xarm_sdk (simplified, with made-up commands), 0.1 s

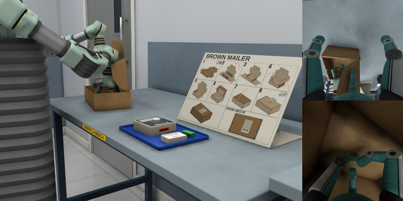R 471 105 810, 1 9 -100, -4 99 9, 16, tips 0 9 141, 17 10 108, -16 10 108. L 492 367 939, 5 -16 -99, 75 66 -7, 142, tips 0 82 147, 71 -41 147, -65 -35 149. Base. Camera 188 -1342 1125, 32 93 -20, 95 -32 0
right.set_servo_cartesian([471.0, 105.0, 810.1, 174.7, 0.8, -177.7])
right.set_gripper_position(93)
right.move_thumb(0.0, 9.2, 140.8)
right.move_index(16.6, 9.5, 108.1)
right.move_middle(-16.3, 9.5, 108.5)
left.set_servo_cartesian([491.5, 367.2, 938.9, -176.1, 9.0, 132.0])
left.set_gripper_position(850)
left.move_thumb(0.0, 82.1, 146.7)
left.move_index(70.6, -40.8, 147.0)
left.move_middle(-65.0, -34.9, 149.2)
base.move(0.0, 0.0, 0.0)

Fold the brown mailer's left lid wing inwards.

right.set_servo_cartesian([469.2, 98.3, 791.4, 176.4, 0.3, -177.8])
right.set_gripper_position(172)
right.move_thumb(0.0, -28.7, 156.5)
right.move_index(16.4, 8.9, 108.1)
right.move_middle(-16.5, 9.5, 109.0)
left.set_servo_cartesian([504.0, 321.0, 942.3, -174.8, 8.4, 147.7])
left.move_thumb(0.0, 81.6, 146.4)
left.move_index(70.7, -40.8, 146.9)
left.move_middle(-74.0, -45.9, 144.2)
base.move(-0.1, -0.1, 0.0)
